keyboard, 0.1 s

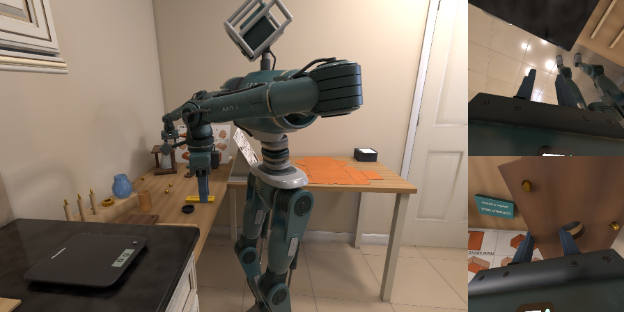R -439 378 1578, -6 97 25, -98 -1 -22, 44. L -86 265 570, 1 100 0, -5 0 100, 37. Base. Camera 536, -1 28 96, 100 3 0

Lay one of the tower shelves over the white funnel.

R> f1 s1 z16
